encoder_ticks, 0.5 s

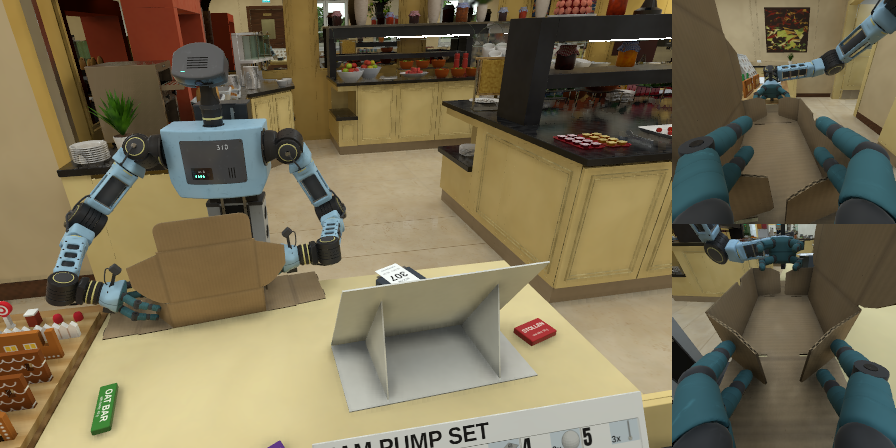R joints 34 39 -41 74 118 -82 -4, 460 -119 841, -21 90 -37, 98 22 0, 100, tips 19 -59 132, 19 57 133, -19 45 133, -19 -44 133. L joints -9 28 4 107 112 -79 8, 390 134 904, 12 -99 -8, -99 -12 -1, 65, tips 19 41 131, 19 -41 131, -19 -42 132, -19 42 130. Torso joints 662. Base. Camera 1369 351 1491, -90 2 -44, 4 100 -3
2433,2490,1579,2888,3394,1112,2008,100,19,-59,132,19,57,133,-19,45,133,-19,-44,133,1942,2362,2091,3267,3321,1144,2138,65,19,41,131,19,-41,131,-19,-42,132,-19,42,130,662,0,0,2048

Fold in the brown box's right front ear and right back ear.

2381,2530,1598,2967,3400,1162,2032,84,18,-52,132,19,48,133,-19,41,132,-19,-39,132,1946,2349,2087,3235,3328,1140,2115,65,19,41,131,19,-41,131,-19,-40,131,-19,41,131,662,0,0,2048
